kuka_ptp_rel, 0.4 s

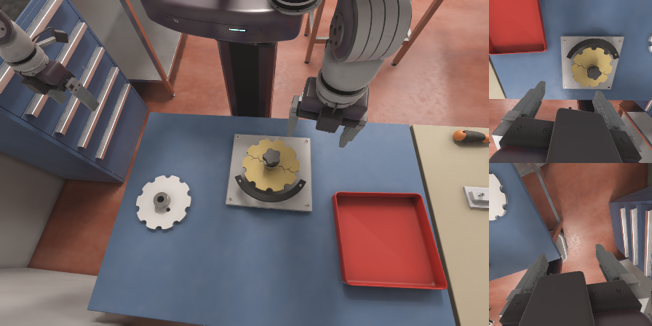R joints 23 25 25 105 0 25 -22, 391 -327 1040, 0 0 -100, 0 -100 0, 94. L joints 20 16 19 112 0 32 -20, 380 304 1105, 0 0 -100, 0 -100 0, 94. Torso joints 855. Base. Camera 639 246 1498, -37 -16 -92, -27 96 -6

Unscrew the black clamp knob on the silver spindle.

R: PTP_REL {A1 0.41, A2 0.36, A3 -0.07, A4 -0.37, A5 0.28, A6 0.15, A7 -0.66}
L: PTP_REL {A1 -0.53, A2 -0.15, A3 -0.02, A4 0.13, A5 -0.26, A6 0.02, A7 0.75}
SET_base({forward -5.6, left 108.3, turn_left 0.69})
